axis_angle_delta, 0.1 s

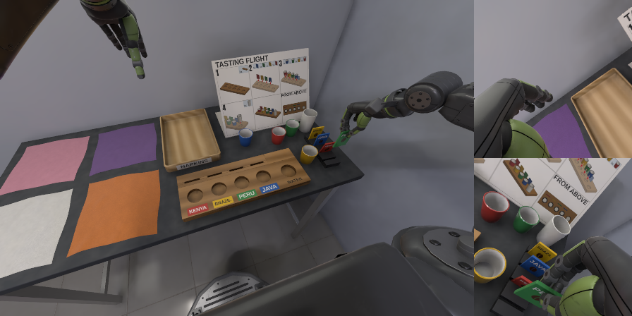R 399 -497 161, 0 -1 -100, 100 -6 0, 0, tips 15 39 124, 24 54 125, 6 54 125, -10 42 56, -22 42 51. L 588 51 372, 0 0 -100, -100 0 0, 96, tips 15 12 123, 21 -106 124, 4 -106 125, -13 -107 122, -28 -104 102. Base. Head -18 50. Camera 96 -27 551, 61 -20 -77, -31 -95 0

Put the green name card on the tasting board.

right position: 0.2 0.9 -0.1; gripper: 0.0; thumb: 0.2 1.5 -0.5; index: -0.3 -0.7 -0.3; middle: 0.0 -0.8 -0.4; ring: 0.0 0.0 0.0; little: 0.0 0.0 0.0
left position: 0.0 0.0 0.0
base: 0.0 0.0 0.0
